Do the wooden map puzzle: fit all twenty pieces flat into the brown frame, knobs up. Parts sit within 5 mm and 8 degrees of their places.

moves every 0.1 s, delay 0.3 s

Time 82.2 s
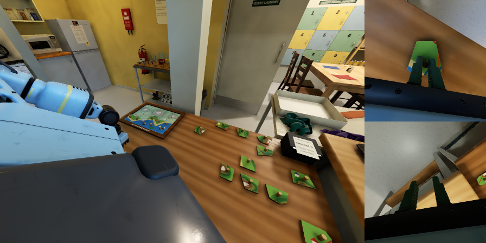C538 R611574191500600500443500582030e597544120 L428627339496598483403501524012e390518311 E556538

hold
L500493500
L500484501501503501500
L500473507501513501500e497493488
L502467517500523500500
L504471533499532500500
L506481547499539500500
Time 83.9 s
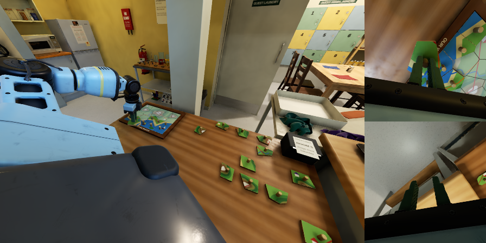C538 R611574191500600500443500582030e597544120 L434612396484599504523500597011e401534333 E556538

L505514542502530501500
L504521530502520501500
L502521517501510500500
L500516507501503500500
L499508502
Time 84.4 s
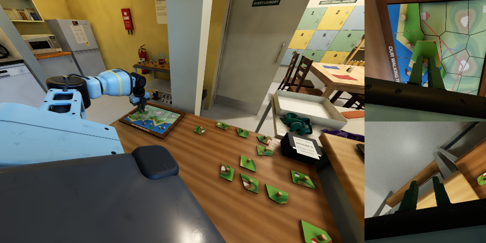C538 R611574191500600500443500582030e597544120 L437617420489599512575500566011e414548344 E556538

hold
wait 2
L500501500
L499502499
L498504499
L499505500
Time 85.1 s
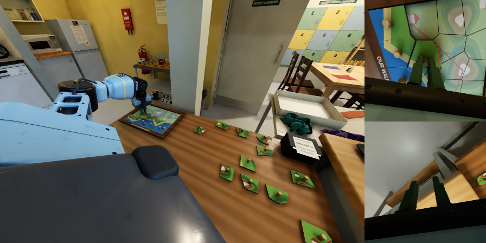C538 R611574191500600500443500582030e597544120 L437621422489599513577500564011e415551345 E556538

L500505500
L500505499
L500505498
L500505498
L500506499
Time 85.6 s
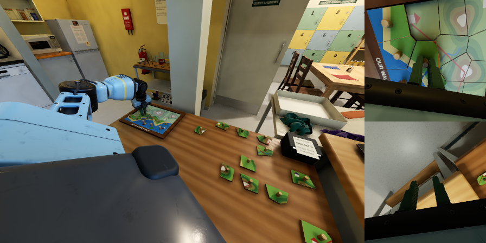C538 R611574191500600500443500582030e597544120 L437624422489599513576500564011e415551345 E556538

hold
hold
L500501500500500500510
L500501500500500500519
hold
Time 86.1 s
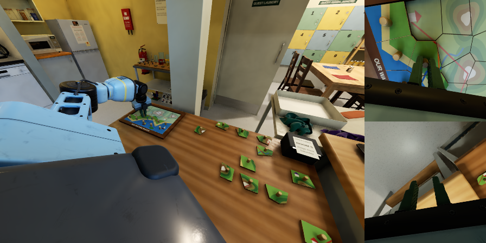C538 R611574191500600500443500582030e597544120 L437626422489599513576500565011e415551345 E556538

hold
hold
L500498500
L500491500
L503484498
L518481489499499500500
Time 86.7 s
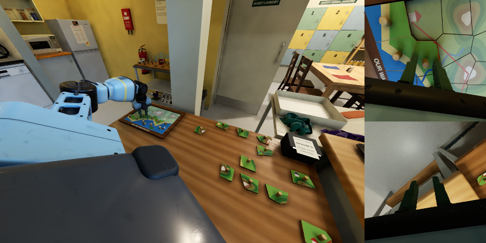C538 R611574191500600500443500582030e597544120 L437626421489599513576500565030e415551345 E556538

L535482479499498499500
L547490471499497499500
L553497467498497499500
L557500465498497499500
L558500465498497499500
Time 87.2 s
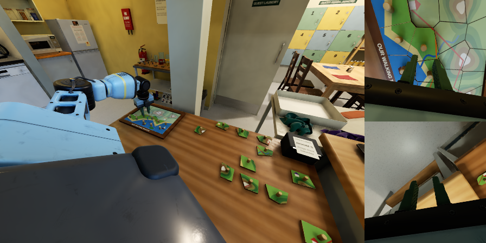C538 R611574191500600500443500582030e597544120 L447618415490599513575499566030e413548343 E556538

L557501465498497499500
L557501465498497499500
L557501465498496498500e526516511
L557501465498496498500
L557500466499497499500
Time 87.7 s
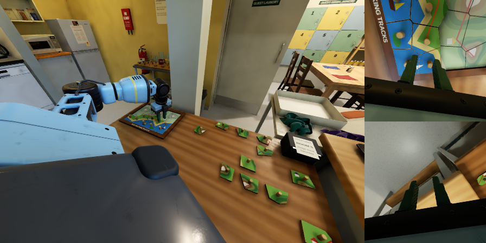C538 R611574191500600500443500582030e597544120 L478617396491599509571500570030e421555348 E556538

L557501465499497499500
L557501465498497498500
L557501465498496498500
L557500465499496499500e550514503
L557500465499496499500
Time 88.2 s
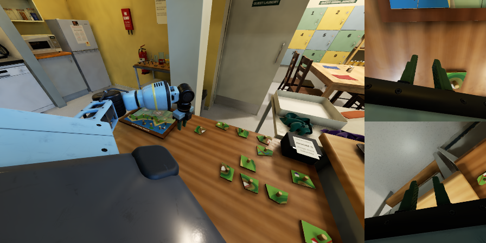C538 R611574191500600500443500582030e597544120 L509617377493600507566500575030e441565353 E556538

L557500465498496498500
L557501465498497498500
L557501465499497498500
L557501465499496498500
L556500465499496498500
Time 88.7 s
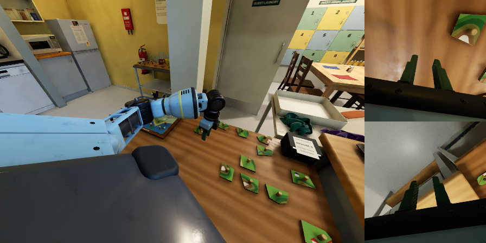C538 R611574191500600500443500582030e597544120 L540617358496600503561500580030e469573352 E556538

L555500466499497498500
L549502470499497498500
L540504476499497498500e536497480
L527506484e523497486
L515507491500499499500
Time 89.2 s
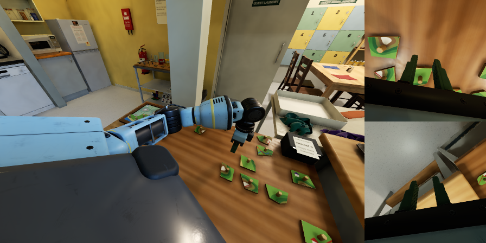C538 R611574191500600500443500582030e597544120 L571618340499600501555500583030e497575341 E556538

L506506496
L502502499
hold
hold
L500506500
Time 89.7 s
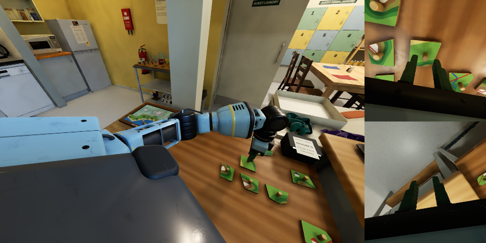C538 R611574191500600500443500582030e597544120 L581621333500600500553500585030e504575337 E556538

L500512500
L500516500
L500516500500500500470
L500512500
hold
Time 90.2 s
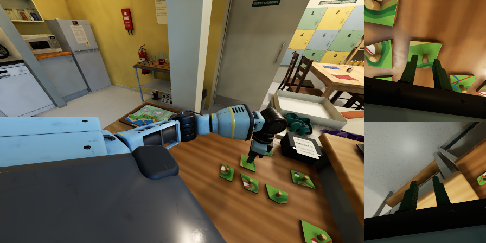C538 R611574191500600500443500582030e597544120 L581625333500600500553500585030e504577336 E556538

L500501500
hold
L500501500
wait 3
L500492500
L498482501500498500500
L491469508500492500500
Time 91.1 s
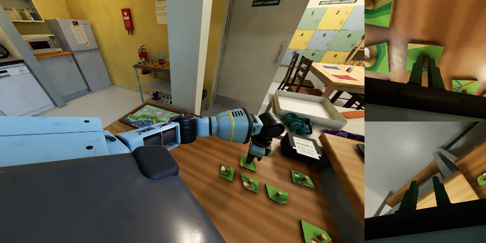C538 R611574191500600500443500582030e597544120 L581628334500600500553500585011e504578336 E556538

L481463516500486500500
L467471527500481500500
L455486536500479500500
L450496541500478500500e452499523
L450499542500478501500
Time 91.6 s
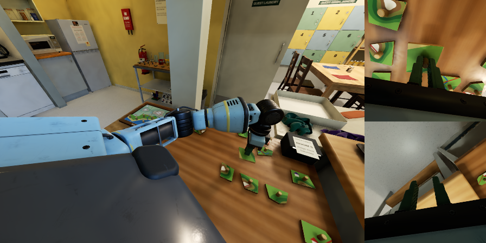C538 R611574191500600500443500582030e597544120 L573613340501600501536499593011e497574342 E556538

L449499542500477501500
L449500542500477500500
L449500542500478500500
L449500542500478500500
L450500541500478500500
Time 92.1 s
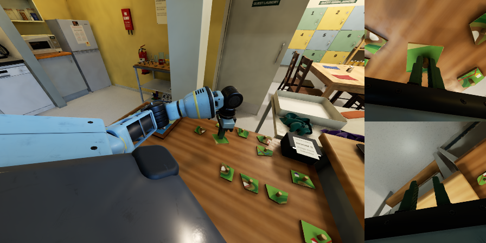C538 R612574191500600500443500582030e597544120 L546613363500600501494499600011e471574351 E556538

L450500541500478500500
L450500542500478500500e463487501
L449499542500478500500
L449499542500478500500
L450500541500478501500
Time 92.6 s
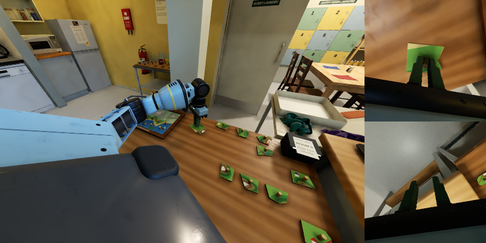C538 R612574191500600500443500582030e597544120 L518613385500600500454500589011e448569353 E556538

L451501541500478500500
L452503539501479500500
L460511532501483500500
L472520523501488501500
L485522514500494501500
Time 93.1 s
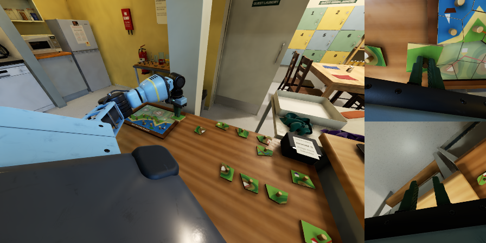C538 R611574191500600500443500582030e597544120 L493613406500600500425500566011e439565352 E556538

L494518505500498500500
L499510501
hold
hold
hold
